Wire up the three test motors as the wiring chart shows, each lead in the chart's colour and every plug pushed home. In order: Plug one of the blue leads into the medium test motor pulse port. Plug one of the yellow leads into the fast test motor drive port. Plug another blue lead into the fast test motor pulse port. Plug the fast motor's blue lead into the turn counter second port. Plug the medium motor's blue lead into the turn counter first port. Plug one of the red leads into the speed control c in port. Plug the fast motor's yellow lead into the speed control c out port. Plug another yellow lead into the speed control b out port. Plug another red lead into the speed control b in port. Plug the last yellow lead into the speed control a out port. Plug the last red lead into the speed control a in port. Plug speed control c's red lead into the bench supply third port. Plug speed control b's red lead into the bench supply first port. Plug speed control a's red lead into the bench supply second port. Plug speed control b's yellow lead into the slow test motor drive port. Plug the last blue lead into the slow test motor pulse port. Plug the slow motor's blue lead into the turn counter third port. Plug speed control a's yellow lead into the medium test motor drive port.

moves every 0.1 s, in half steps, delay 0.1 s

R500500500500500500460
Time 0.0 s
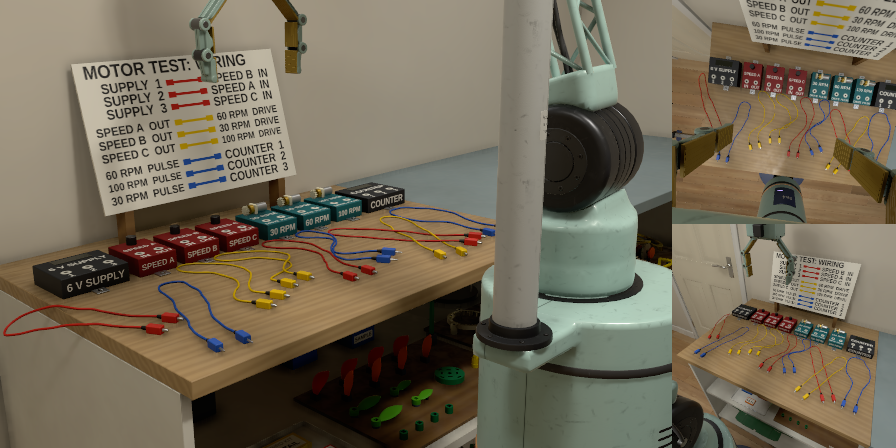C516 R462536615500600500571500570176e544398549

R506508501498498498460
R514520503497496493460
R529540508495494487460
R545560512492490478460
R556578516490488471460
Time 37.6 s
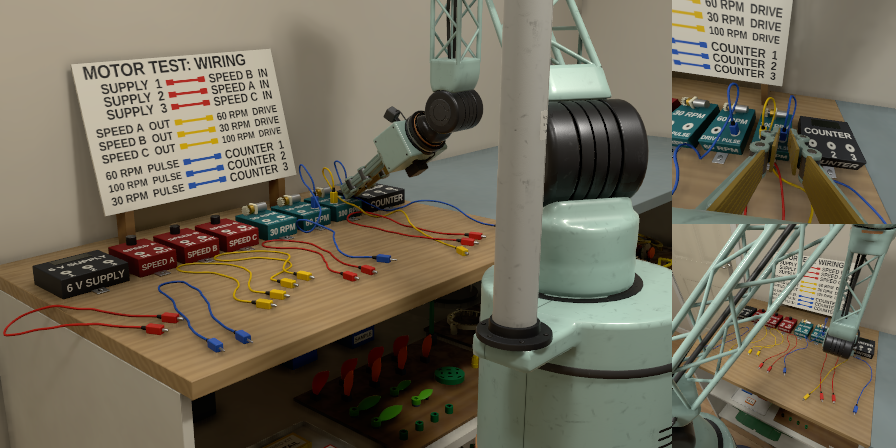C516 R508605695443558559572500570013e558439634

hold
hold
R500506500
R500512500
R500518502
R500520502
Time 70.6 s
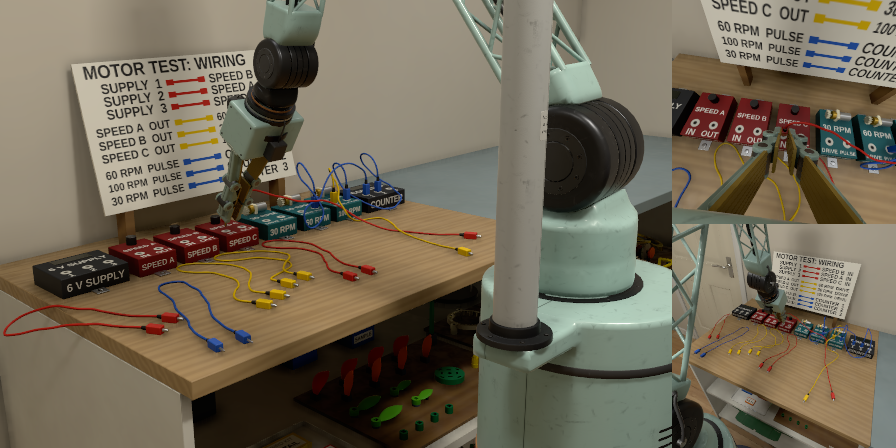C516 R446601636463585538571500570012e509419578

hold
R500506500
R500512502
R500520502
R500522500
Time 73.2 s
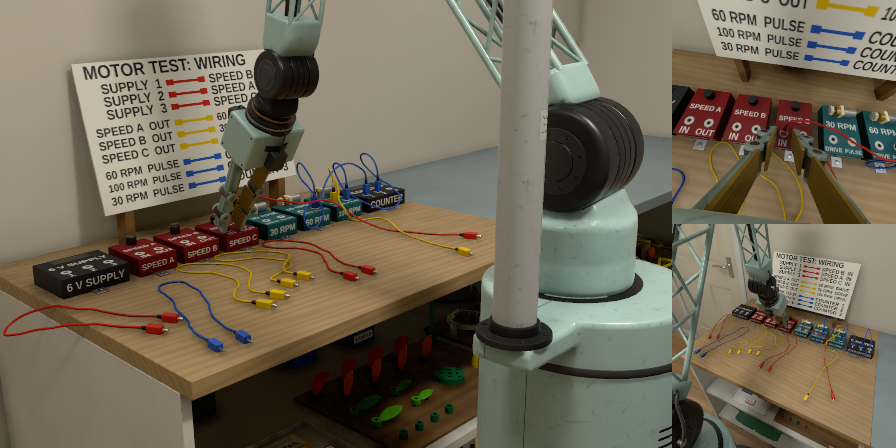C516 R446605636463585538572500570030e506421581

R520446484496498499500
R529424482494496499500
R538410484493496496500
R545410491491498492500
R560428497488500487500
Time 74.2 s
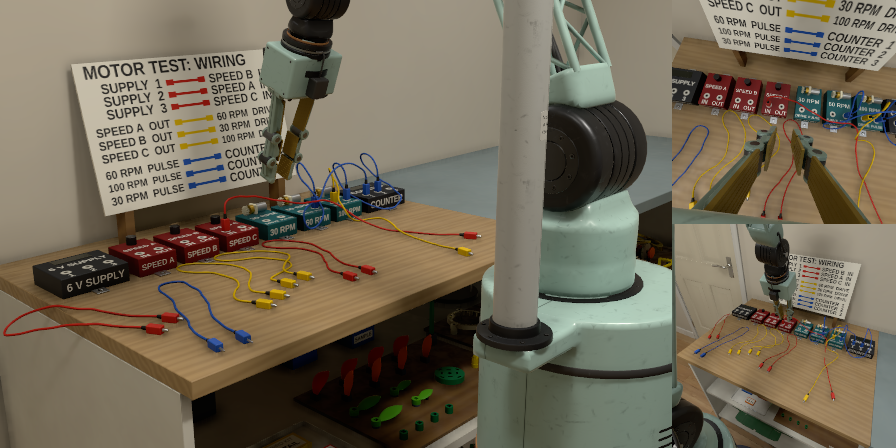C516 R473580632477595522571501570030e538403565

R614524502474508470500
R612524502472508469500
R608528501470508467500
R606530502470508467500
R600532501470508469500
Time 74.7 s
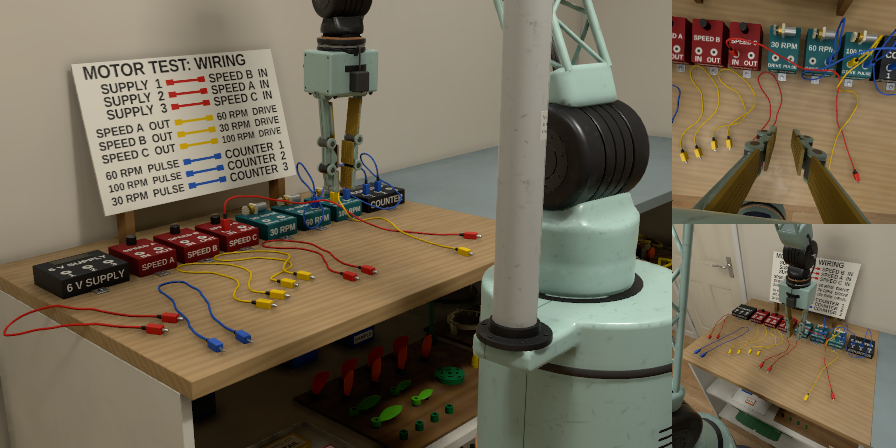C516 R502586632500600499575501566030e541406577

R598530501470508469500
R594530500470508469500
R592530499469508471500
R592530499469506473500
R590530501467506472500
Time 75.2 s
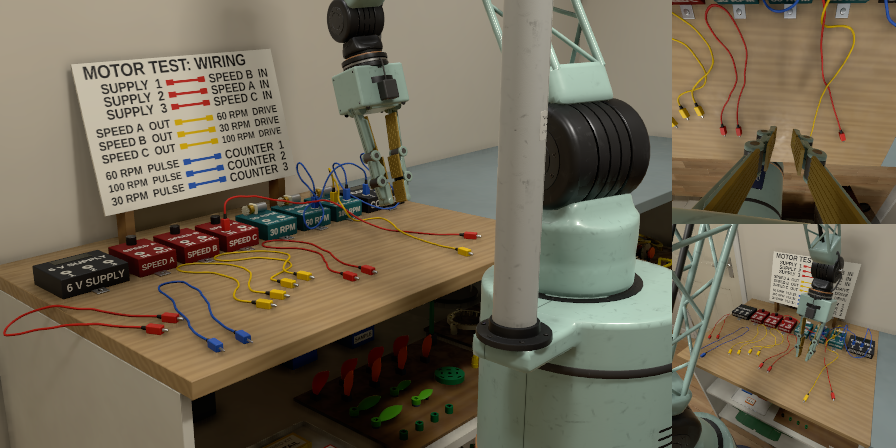C516 R527594633521594472580500560030e540416598

R584528500467506472500
R578528498467506472500
R564532495467502474500
R547538492467498474500
R530540486466494476500
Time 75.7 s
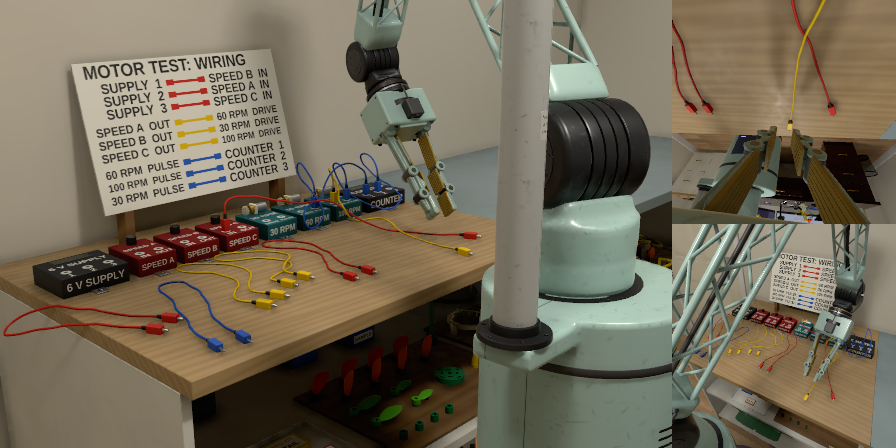C516 R548601633536575445583500555030e539435624

R517538485470492477500
R508530490477492483500
R504520491486494489500
R503510495493496494500
hold
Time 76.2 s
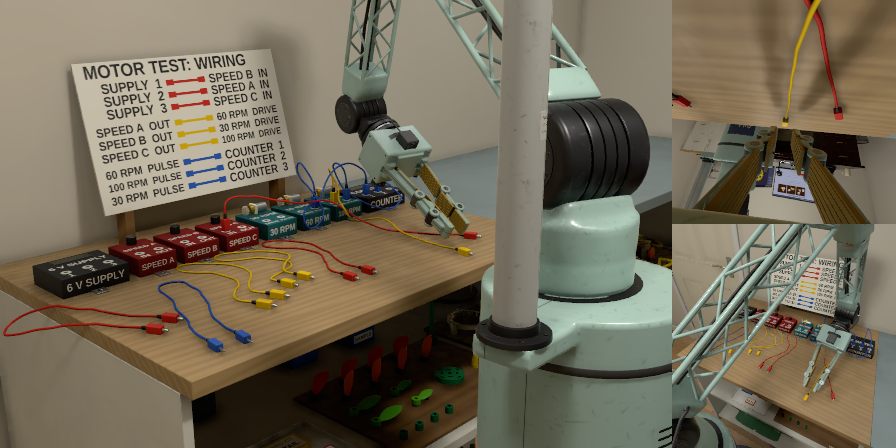C516 R553609630550554432581500559030e530456641

hold
hold
R503506497
R506514491
R509522488
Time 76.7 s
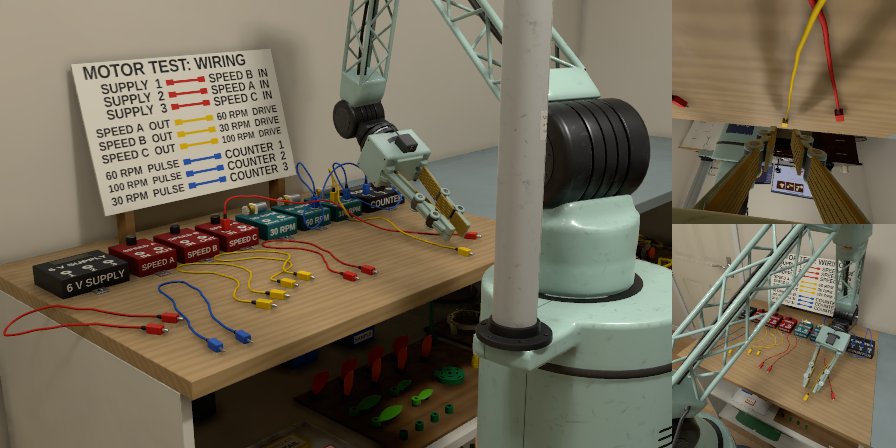C516 R553610629551553432580500560030e529458642

R512526484500502500500
R509522486
R506516489
R503510495
R502504498
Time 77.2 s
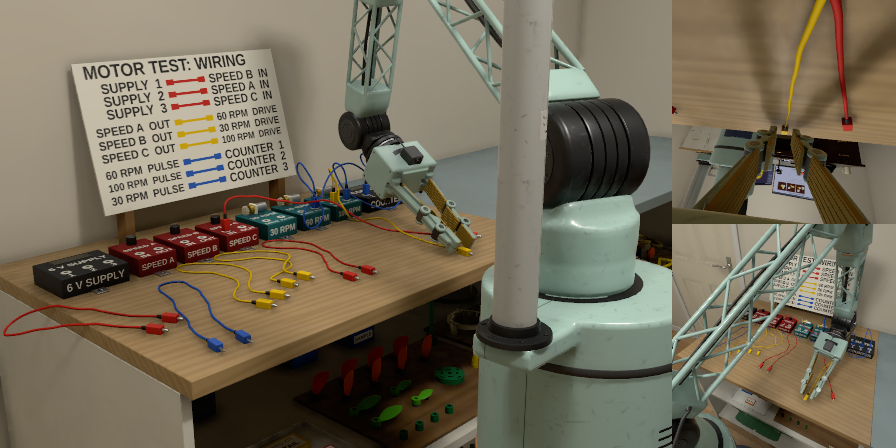C516 R556615626550552431581500559030e529461644

hold
hold
R500500500500500500470
hold
hold
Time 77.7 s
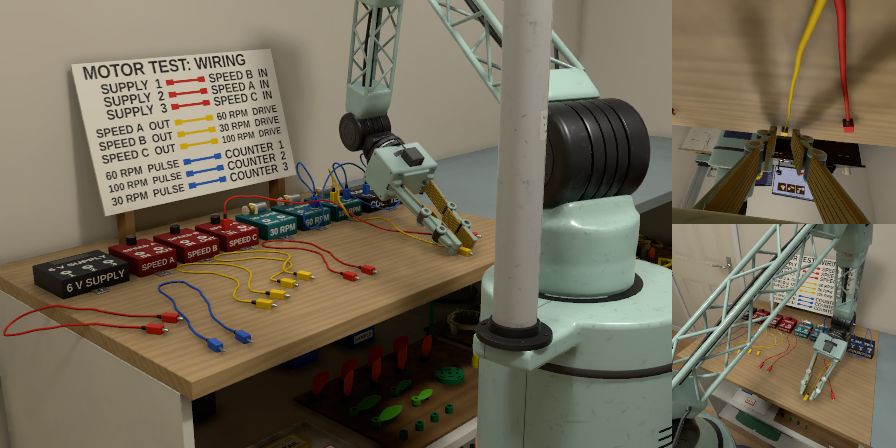C516 R556616626550553431581500559030e529461644

hold
hold
hold
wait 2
R496490501505500503500
R491478502511500506500
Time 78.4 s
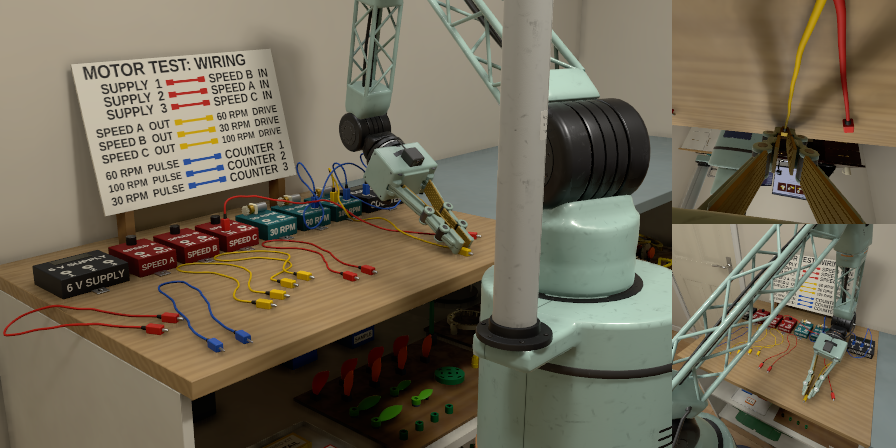C516 R556616626550553431581500559012e529461644

R485458503520500512500
R481446504527502516500
R474438505533502519500
R470442508533500519500
R457450509531498519500
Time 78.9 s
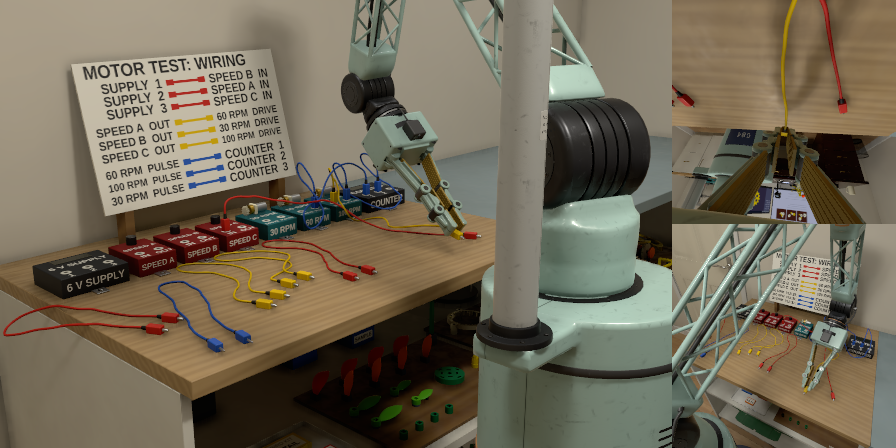C516 R552605626543570443581498558012e535439627

R442462512530498521500
R430470514530496523500
R422476518532494523500
R418478519533494526500
R414478520533494528500
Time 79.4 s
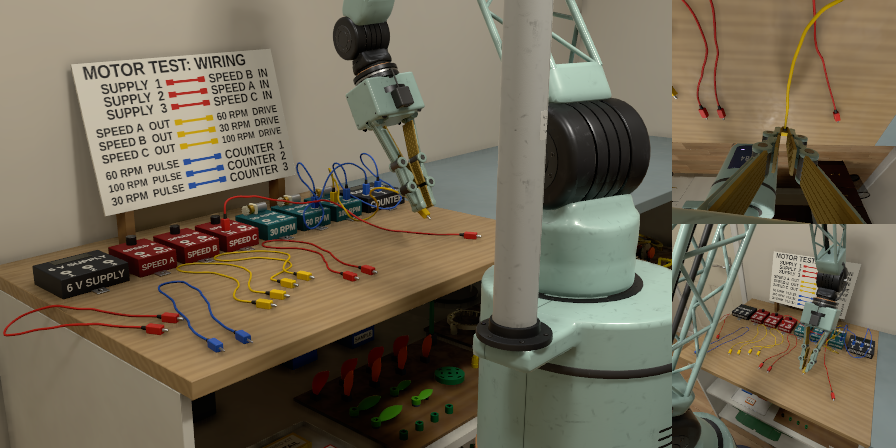C516 R536595629530590468579495561012e538419602

R412476518531494527500
R408476521531494529500
R406476521531494529500
R401476522530494531500
R397476521530492531500
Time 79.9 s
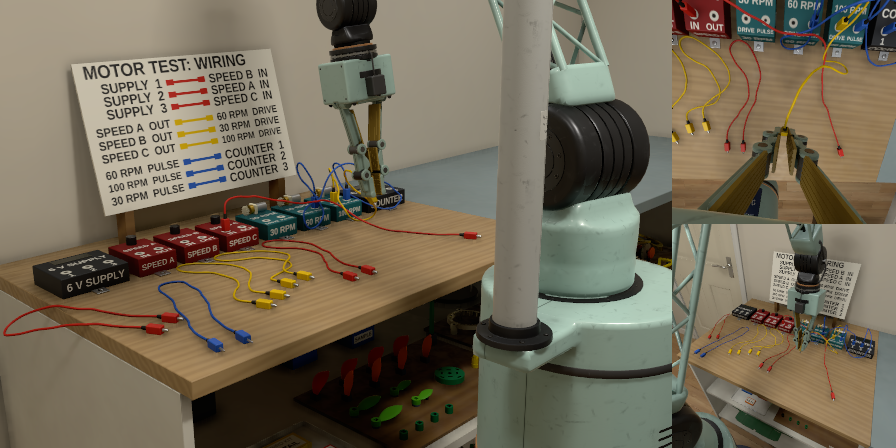C516 R513589634511599496576494564012e540408581

R395478522530492531500
R389480523528494533500
R386480525528494533500
R386480525526494532500
R385480522526494532500
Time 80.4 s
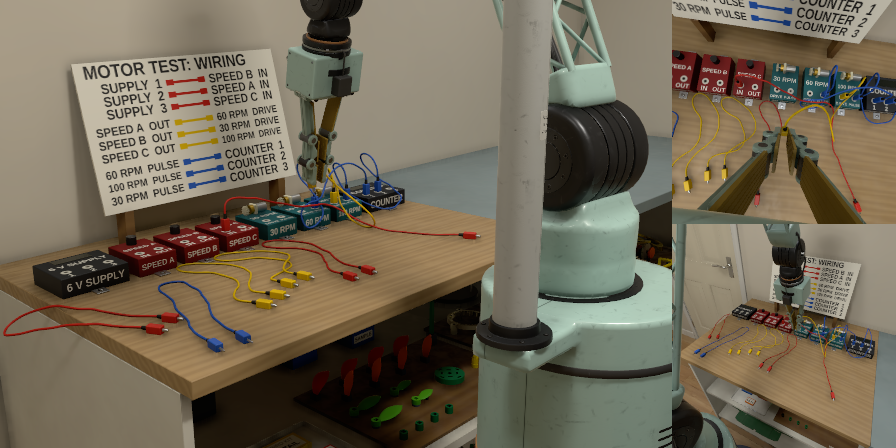C516 R485583640486597521574496567012e539404570

R385486522524494530500
R384494518525494528500
R393512514520496523500
R418536511515498517500
R454562506
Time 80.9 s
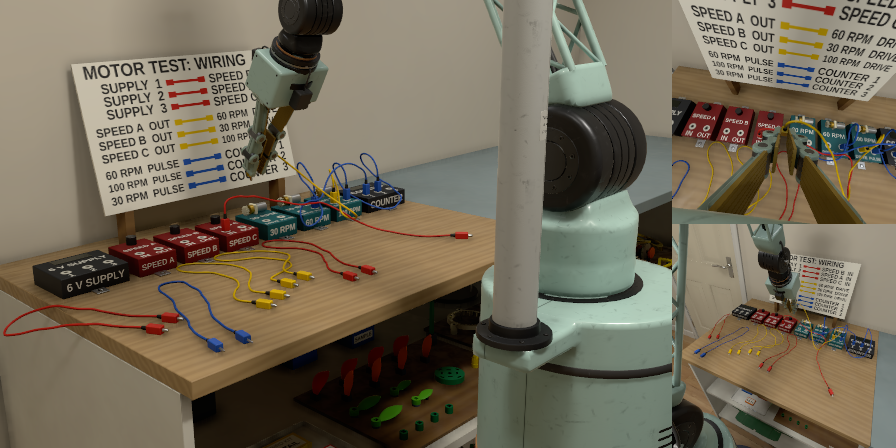C516 R456581646464585538571499570012e529407571

R480578498501500504500
R504578491496500499500
R516566485493500494500
R518546483
R513530486495500495500
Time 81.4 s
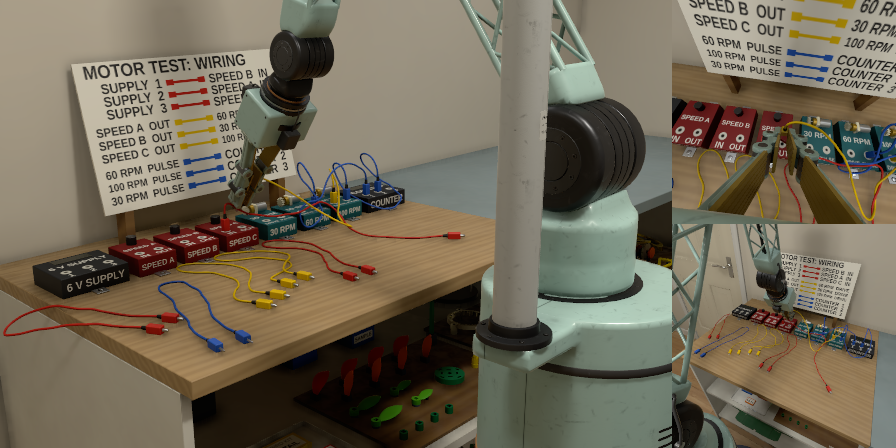C516 R452598645461583540572500570012e516417582

R508518491
hold
hold
R500504502
R500510502
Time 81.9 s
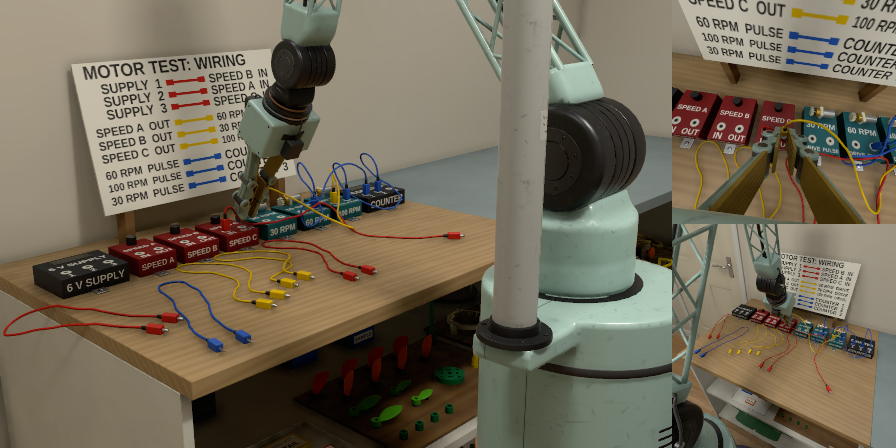C516 R453602643463585538572500570012e514419583

R500518500
R500524500
R500526500
R500528500
R500528500
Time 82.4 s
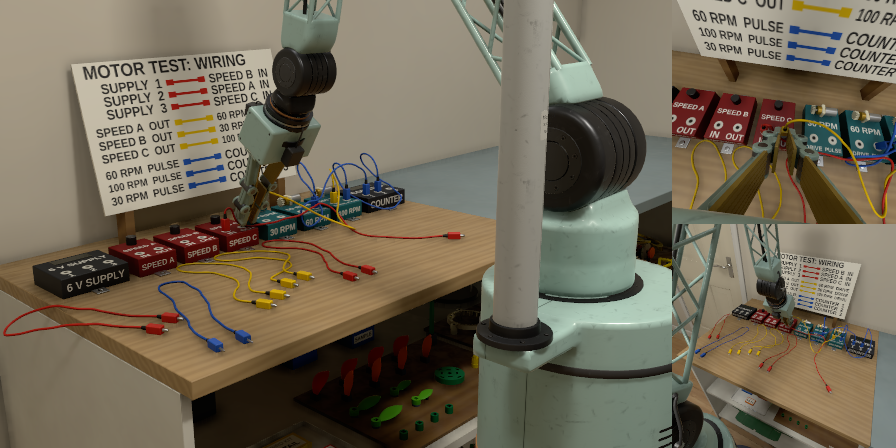C516 R453605643462584539572500570012e511421586

hold
hold
R500508500
R500500500
hold
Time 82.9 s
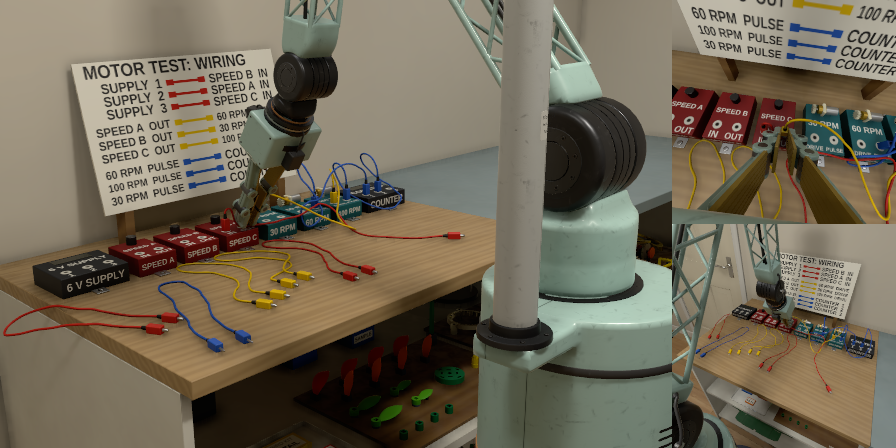C516 R453606643462584539572500570012e510422586

hold
hold
R500500500500500498518
hold
hold
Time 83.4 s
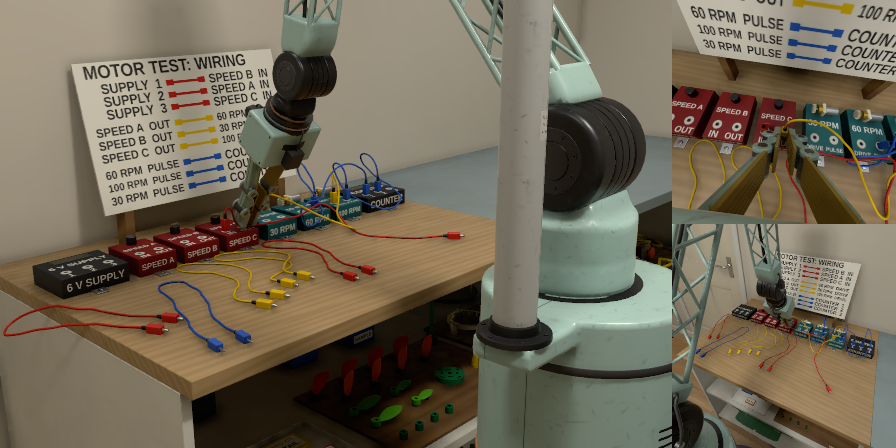C516 R453606643463584538572500570013e511422586

R500500500498500500500
hold
hold
R502494498
R506482493
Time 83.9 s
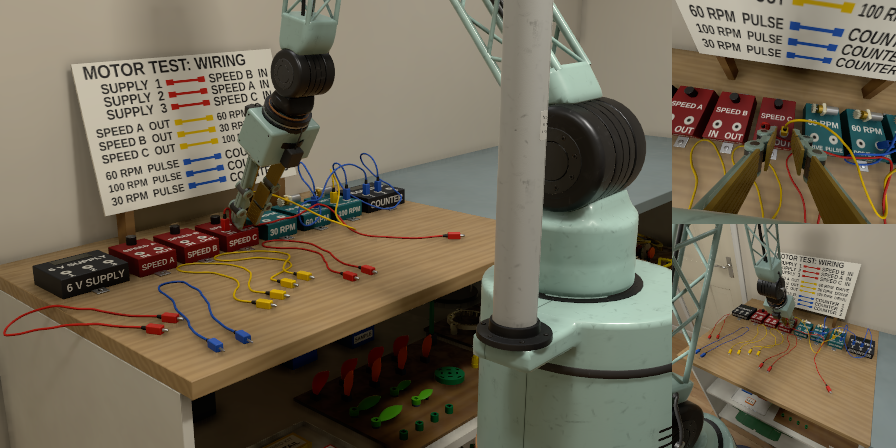C516 R453606643463585538572500570030e511421586

R514462485497500497500
R518440475493498494500
R522424466488498491500
R523422458483496486500
R521436451478494479500
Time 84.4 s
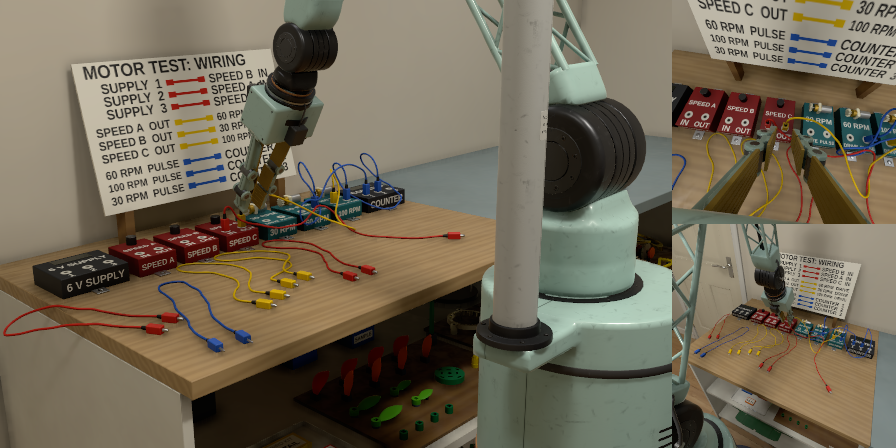C516 R457594638466588534571501570030e521412576

R520456447473494474500
R516482444471494471500
R518502447471494471500
R518512447471494471500
R518516447471494471500
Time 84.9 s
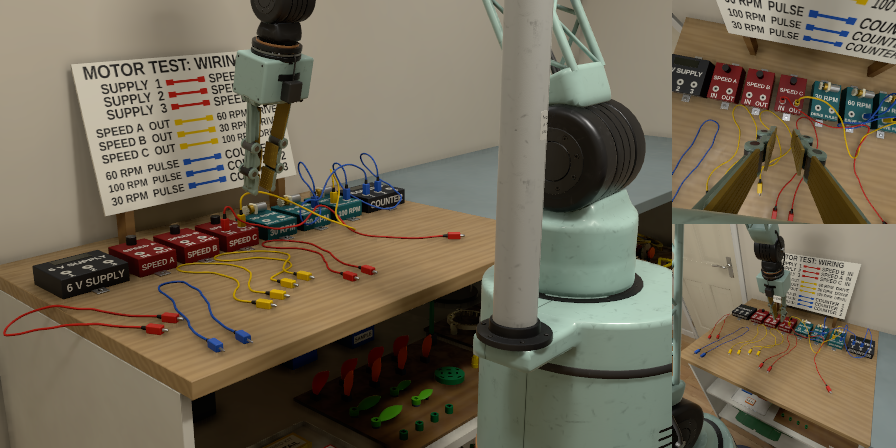C516 R463585625485598513568501574030e527407567

R518516447473492472500
R517516450473492472500
R516514452474494470500
R518514453472494467500
R516518456474494468500
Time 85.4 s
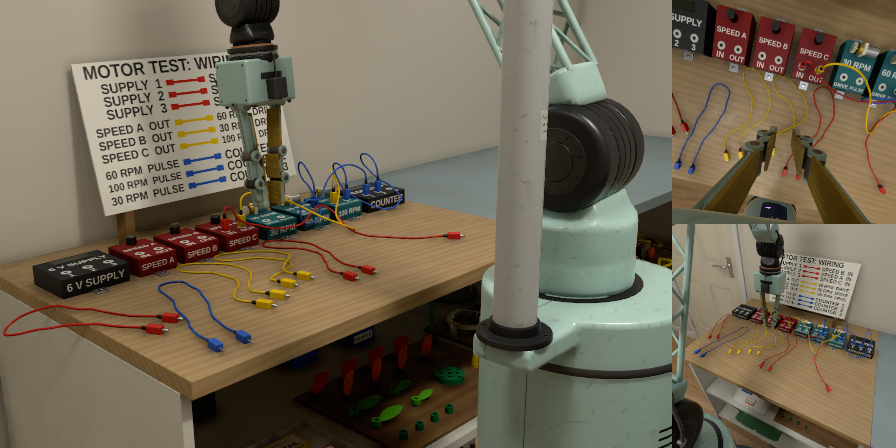C516 R467588611510599491564501577030e517413572

R514522462474494468500
R511526468474494468500
R509532477474496468500
R506538481474498468500
R507542485474498468500
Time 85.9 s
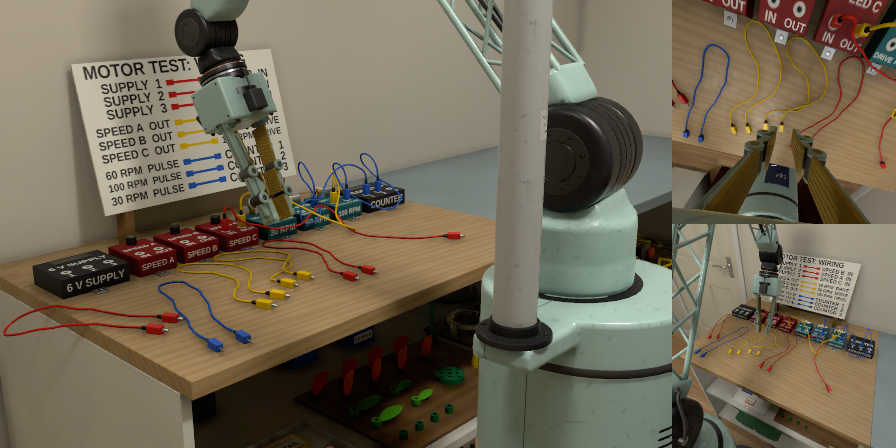C516 R471593602537589472560500580030e498426581

R507544485476496468500
R511544486476498468500
R513542486478498469500
R517542489478498469500
R515536489483498474500
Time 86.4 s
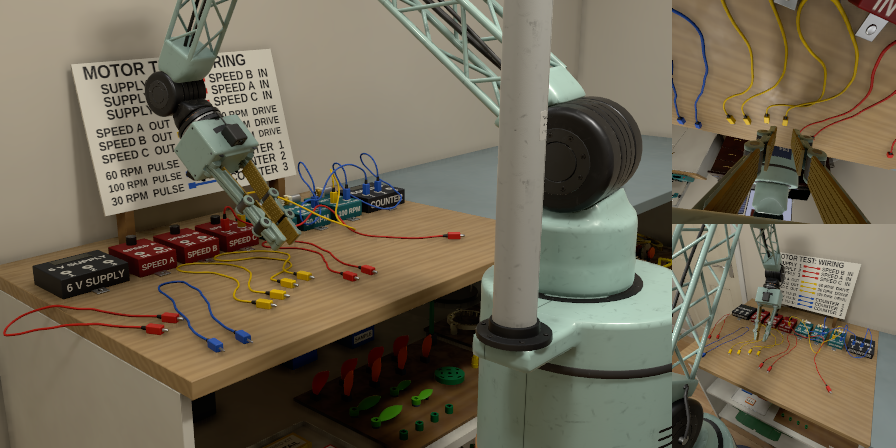C516 R473604599560567457558500582030e478451595

R510526494488500481500
R507512495492500490500
hold
hold
hold
